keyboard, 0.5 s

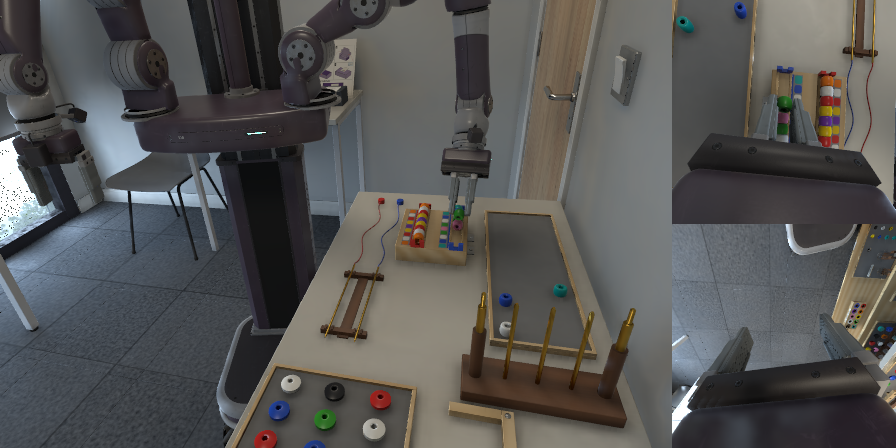R -534 316 739, 0 100 0, 100 0 -3, 94. L 225 428 789, -21 81 -54, -93 -1 36, 21. Base. Camera 519, -4 49 87, 100 8 0

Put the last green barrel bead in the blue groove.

L> a3 f27 s2 k4 q4 j1 x3
